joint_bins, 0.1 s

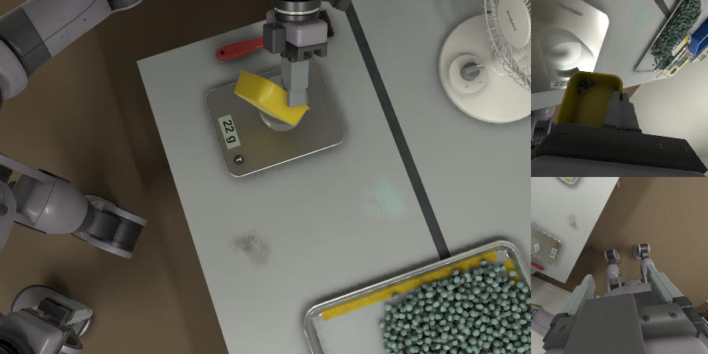R joints 134 0 -93 76 -46 97 -102, 339 42 1127, 0 0 -100, 0 -100 0, 94. L joints 18 65 12 77 -73 99 51, 428 481 934, 34 -68 -65, 68 -30 67, 3. Torso joints 297. Camera 513 221 1790, -8 15 -99, 90 44 -1

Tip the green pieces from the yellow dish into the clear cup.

128 128 128 128 128 128 128 255 123 125 135 121 133 126 130 1 128
